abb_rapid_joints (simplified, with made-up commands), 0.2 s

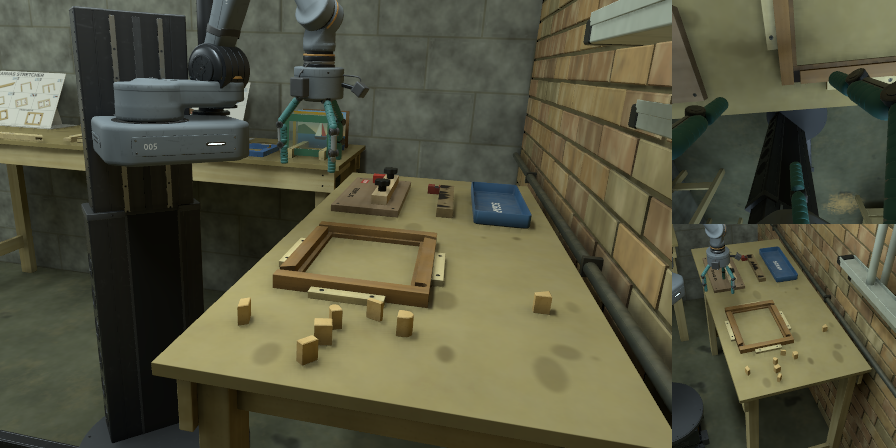R joints -96 65 10 133 -7 43 113, 254 294 1009, -2 3 -100, 99 -12 -3, 128. Torso joints 815. Base. Camera 1198 -239 1208, -81 50 -29, 52 86 4
MoveAbsJ [-95.8,65.3,9.9,133.1,-7.5,43.5,113.3], v10, fine, tool0;
g_MoveTo 128.0;
Set_torso [814.8];
Set_base [0.0,0.0,0.0];

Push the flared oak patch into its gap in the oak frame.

MoveAbsJ [-95.7,65.2,9.3,132.8,-7.8,44.5,113.1], v150, fine, tool0;
Set_torso [789.7];
